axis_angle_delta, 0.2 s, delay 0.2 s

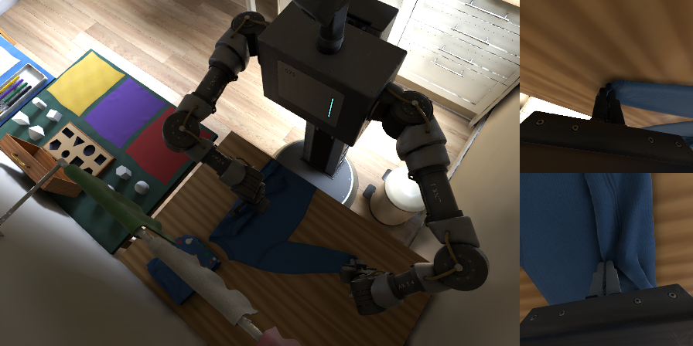R 426 -7 810, 0 0 -100, -1 -100 0, 2. L 383 389 797, -43 -24 -87, 47 -88 1, 3. Base. Camera 618 267 1949, -25 -28 -93, -60 79 -8

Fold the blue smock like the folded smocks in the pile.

right position: -0.1 1.7 0.1; rotation: 0.02 0.74 -0.67 0.1; gripper: 0.5
left position: 0.0 0.0 -0.2; rotation: 1.00 -0.03 -0.03 0.1; gripper: 0.5
base: 0.0 0.0 0.0
